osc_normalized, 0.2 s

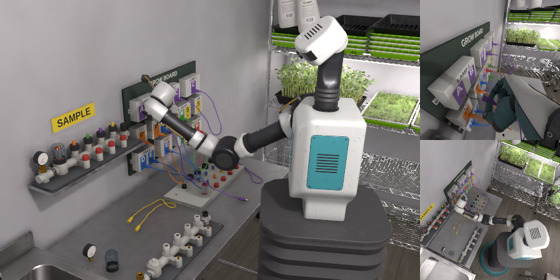R 573 -473 339, 51 -25 -82, -44 -90 0, 0, tips 19 35 106, 19 56 108, 6 45 62, -10 44 56, -22 42 51. Base. Camera 150 1141 975, 12 -91 -40, -99 -13 0

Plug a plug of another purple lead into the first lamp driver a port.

[0.085, -0.039, -0.063, 0.015, 0.046, -0.005, 0.99, 0.000, 0.000, 0.000, 0.000, 0.000, 0.000, 0.000, 0.000, 0.000, 0.000, 0.000, 0.000, 0.000, 0.000, 0.000, 0.000, 0.000, 0.000]
